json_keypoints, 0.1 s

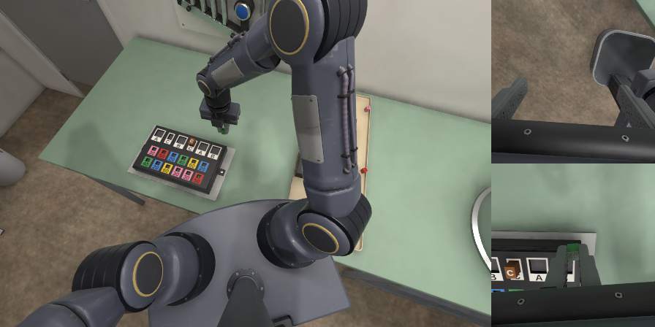R 441 -47 111, 0 0 -100, -46 -89 0, 13. L 172 461 356, 0 0 -100, 10 -99 0, 110. Base. Head -15 66. Camera 29 -14 744, 39 -11 -91, -26 -97 0
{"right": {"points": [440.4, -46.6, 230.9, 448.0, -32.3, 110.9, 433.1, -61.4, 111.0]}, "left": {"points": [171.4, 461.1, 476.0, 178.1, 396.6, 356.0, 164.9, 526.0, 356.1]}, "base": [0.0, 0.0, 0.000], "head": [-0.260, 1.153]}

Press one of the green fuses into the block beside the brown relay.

{"right": {"points": [423.7, 17.9, 231.1, 428.6, 26.1, 111.0, 418.7, 8.8, 111.1]}, "left": {"points": [171.4, 461.1, 476.0, 178.1, 396.6, 356.0, 164.9, 525.9, 356.1]}, "base": [-0.2, 0.0, 0.000]}
